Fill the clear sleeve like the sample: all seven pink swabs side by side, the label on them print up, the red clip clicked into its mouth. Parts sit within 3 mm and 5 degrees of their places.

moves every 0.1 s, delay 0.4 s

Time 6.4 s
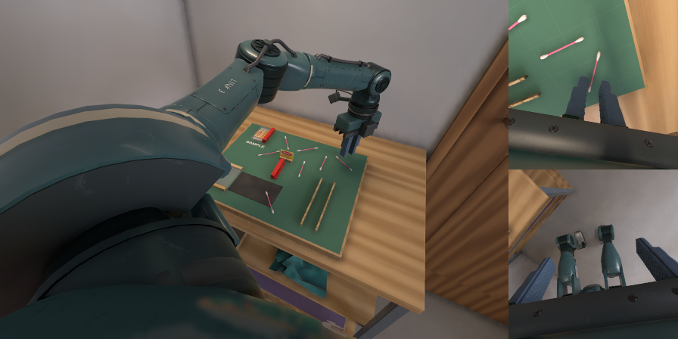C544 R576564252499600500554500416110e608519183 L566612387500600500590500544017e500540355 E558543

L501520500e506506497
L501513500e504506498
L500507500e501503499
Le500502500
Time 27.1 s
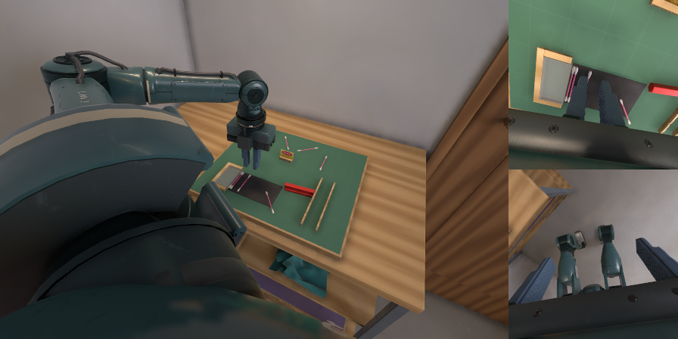C544 R576564252499600500554500416110e608519183 L498611375500600499593500462017e430543348 E558543

L531500543500486500500
L528501538501488500500
L524501532501490499500
L516501523501493499500
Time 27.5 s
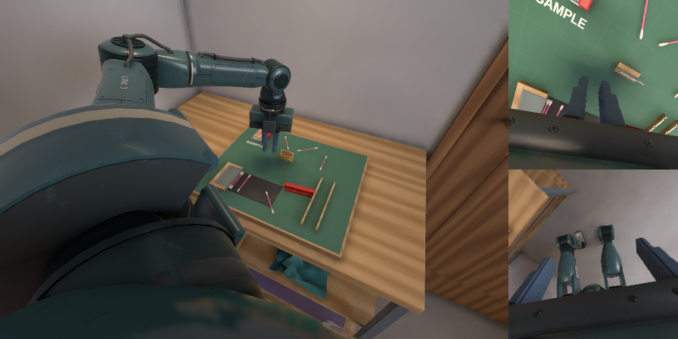C544 R576564252500600500554500416110e608519183 L513612395499600499599501485017e455538358 E558543

L509501514500495500500
L504501507
hold
hold
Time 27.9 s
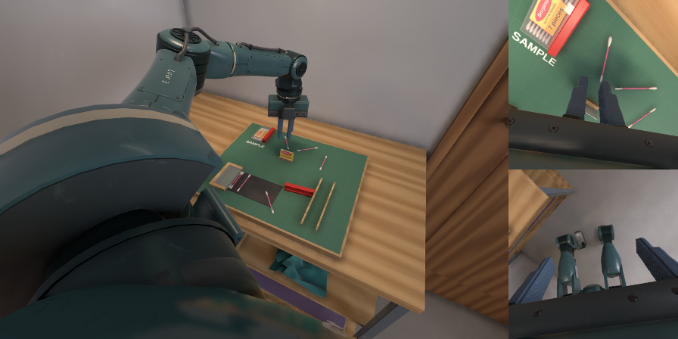C544 R576564252499600500554500416110e608519183 L523612408500600499600500500017e470538360 E558543

hold
hold
hold
L500504500
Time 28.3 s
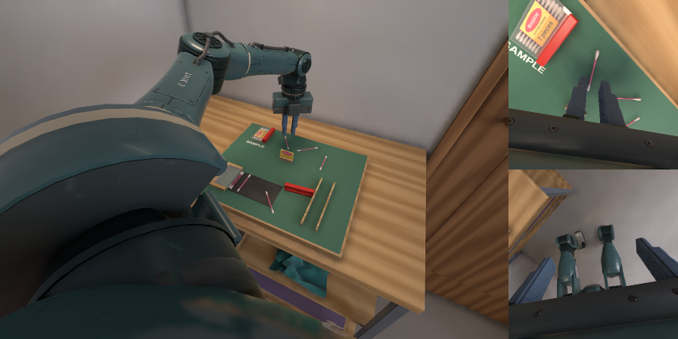C544 R576564252499600500554500416110e608519183 L526612412500600499600500504017e476539360 E558543

L499509500501500500500
L499517501
L499522501
L500520500
L500513500
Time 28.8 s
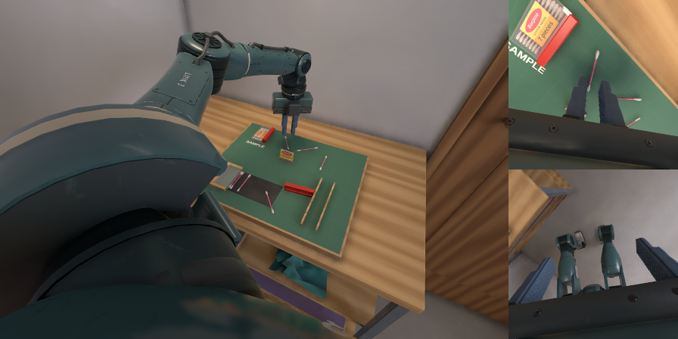C544 R576564252499600500554501416110e608519183 L526613412500600499600500504017e476540360 E558543

L500506500
hold
hold
L500500500
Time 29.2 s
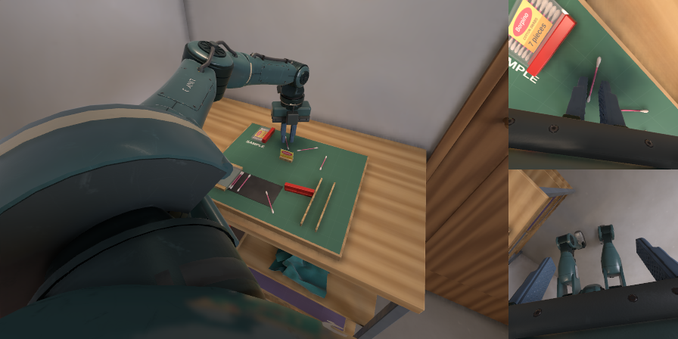C544 R576564252499600500554500416110e608519183 L525621413499600500600501504017e477543360 E558543

L500500500500500500483
hold
hold
hold
L500499500
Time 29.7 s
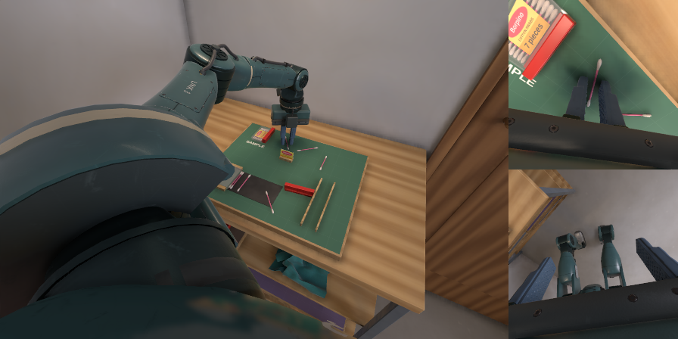C544 R576564252499600500554500416110e608519183 L525621413500600500600500504017e478543360 E558543

L500494500
L500487499
L497477494500502500500e485486501
L491471487500504500500e474482500
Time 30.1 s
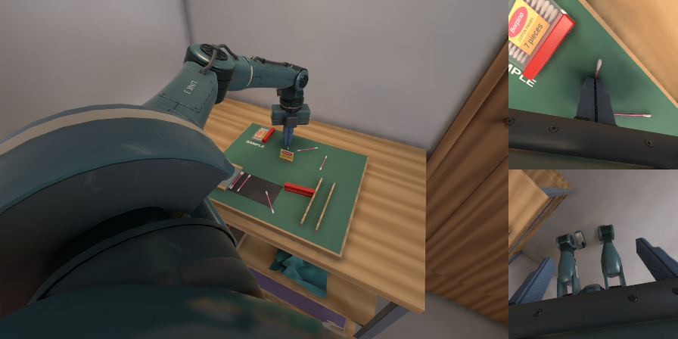C544 R576564252499600500554500416110e608519183 L525621413500600500600500504001e478543360 E558543

L482477473500509500500e456485497
L474490460500513500500e446493494
L470498452500515500500
L469499450500515500500
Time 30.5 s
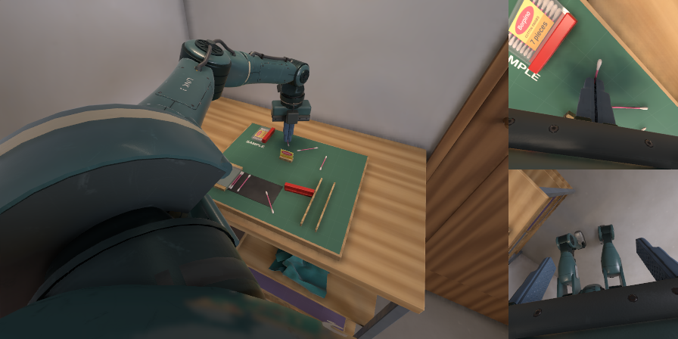C544 R576564252499600500554500416110e608518183 L524615411500600500600500502001e472539360 E558543

L469500450500515500500
L469500451499515500500
L469500452499516501500
L470502453499515501500
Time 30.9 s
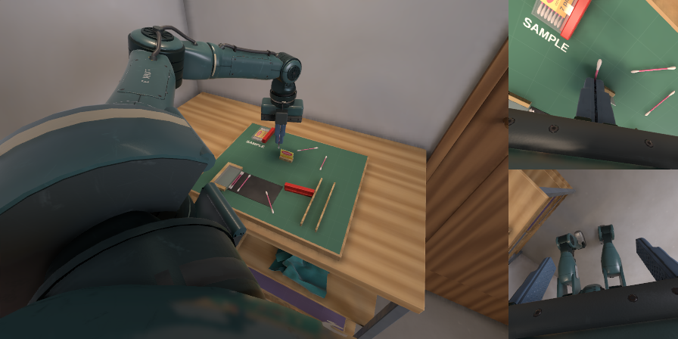C544 R576564252499600500554501416110e608519183 L516611397500600500599500487001e454537358 E558543

L476512461500512501500
L482520472500509500500
L490521485499505500500
L496517494
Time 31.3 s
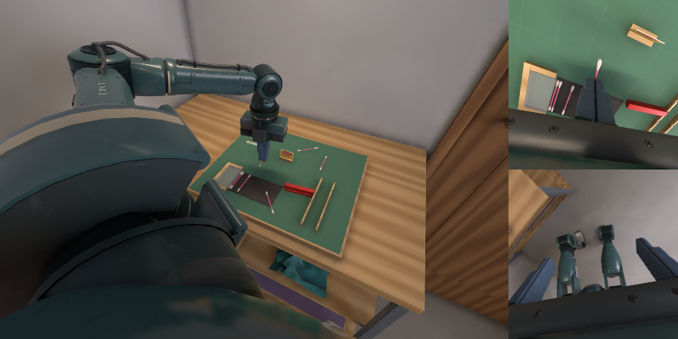C544 R576564252499600500554501416110e608519183 L503610377500600500594500466001e434542350 E558543

L500509499
hold
hold
hold
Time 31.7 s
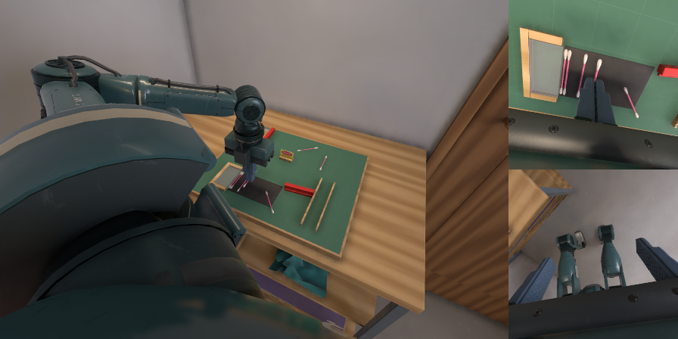C544 R576564252499600500554501416110e608519183 L495617364500600500588500453001e425544344 E558543

L499504501
L498508501
L495507502
L493504503
L492501504e494506494
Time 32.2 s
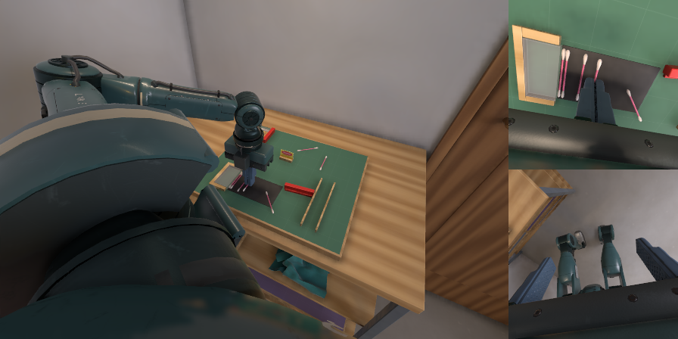C544 R576564252499600500554500416110e608519183 L495619364500600500588500453001e426544344 E558543

L493500504e496505496
L496500503
hold
hold
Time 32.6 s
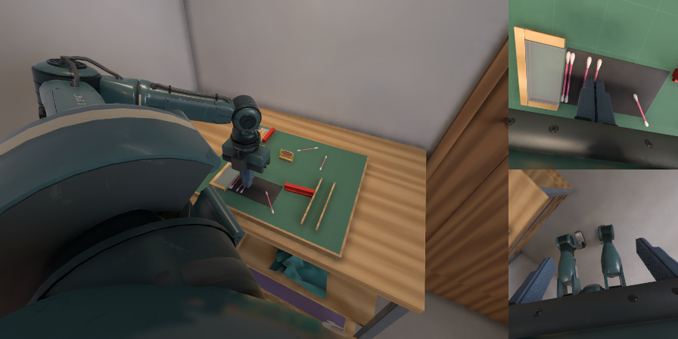C544 R576564251499600500554501416110e608519183 L493621365500600500588500453001e424544343 E558543

hold
L500500500499500500516
hold
hold
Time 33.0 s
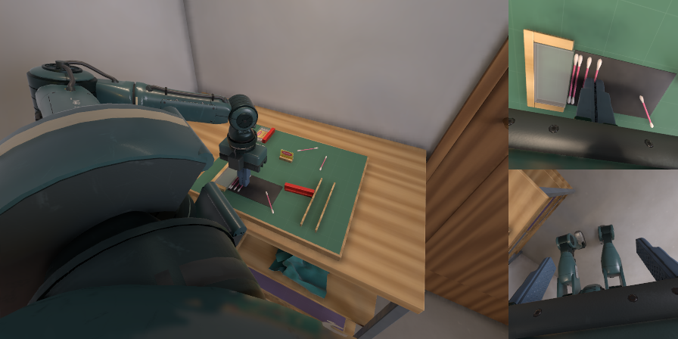C544 R576564252499600500554500416110e608519183 L492621366500600500588500453001e424545342 E558543

hold
L500497500
L500492500
L503483502500502500500
L509474507500505500500
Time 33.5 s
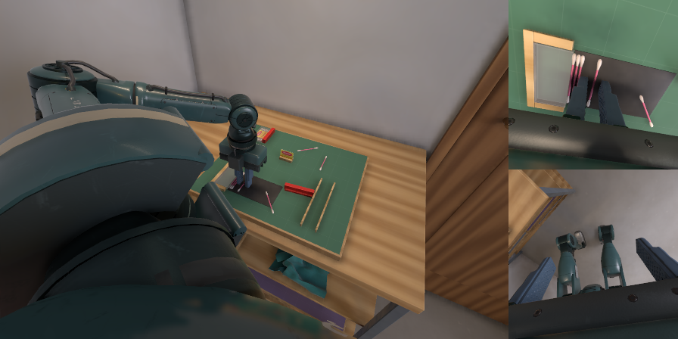C544 R576564252499600500554500416110e608519183 L491621366500600499588500453017e424545343 E558543

L520475515500510500500
L533486525500516500500
L543496532500521501500
L546501534500523500500
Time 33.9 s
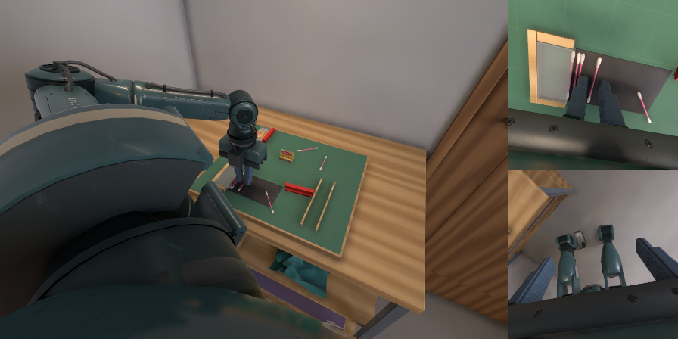C544 R576564252499600500554500416110e608519183 L492617366500600499588500452017e424545343 E558543

L546501534500523500500
L545501534500522500500e555489518
L546501534501522499500e555490514
L546500534501522499500e558494510
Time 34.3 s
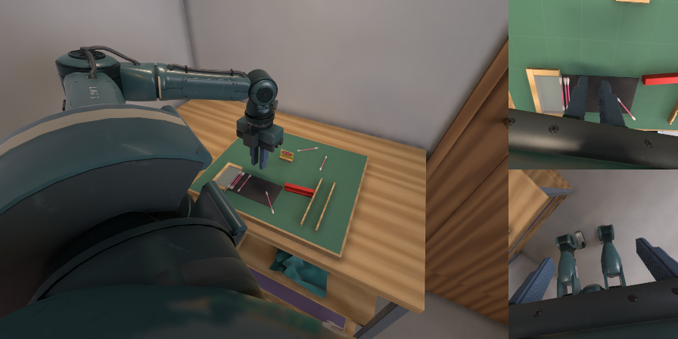C544 R576564252499600500554500416110e608519183 L507611377499600499573500432017e441540353 E558543

L542501532500521500500e556500505
L538501529500519500500e553504501
L529502523501515500500e542505498
L519501515501510499500
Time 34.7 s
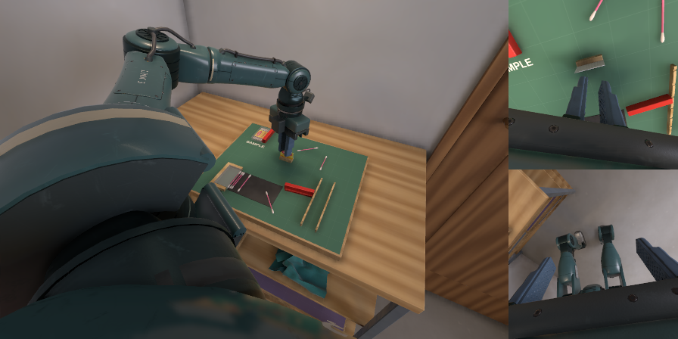C544 R576564252500600500554500416110e608519183 L525612391500600499548499412017e464536359 E558543

L509501508501506500500
L504500504
hold
hold
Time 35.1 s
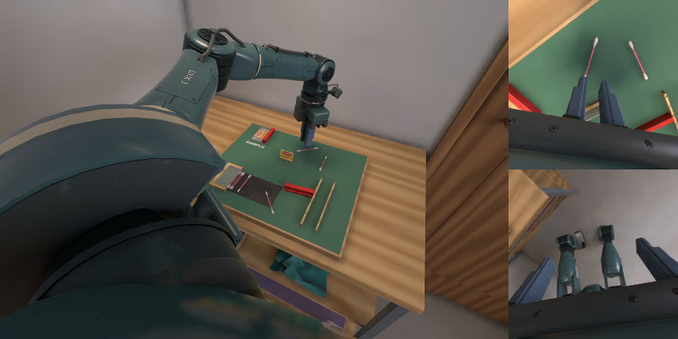C544 R576564252499600500554500416110e608519183 L540612402499600499525499403017e483539359 E558543

hold
hold
hold
L499500500
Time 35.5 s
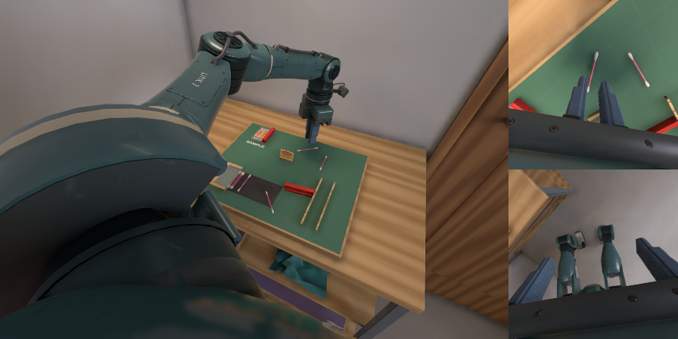C544 R576564252499600500554500416110e608519183 L541612404499600500522500402017e485539359 E558543

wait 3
L500504500
L499509501
L499517501
L500522501500499500500
L500520500
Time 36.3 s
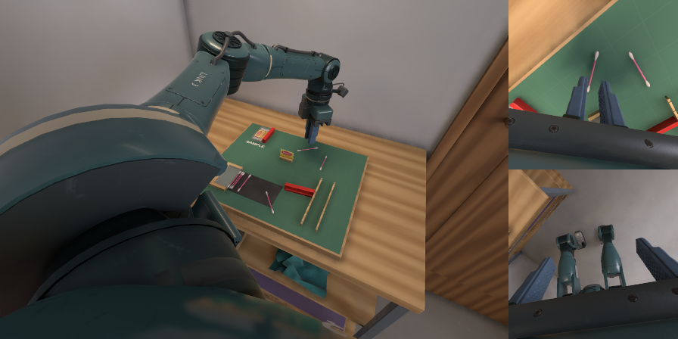C544 R576564252499600500554500416110e608519183 L541612404499600500522500402017e484539359 E558543

L500513500
L500506500
hold
hold
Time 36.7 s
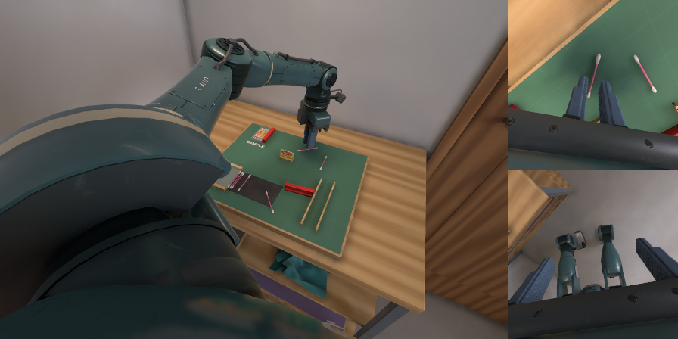C544 R576564252499600500554500416110e608519183 L541618404499600500522500403017e486542359 E558543

hold
L500500500500500500483
hold
hold
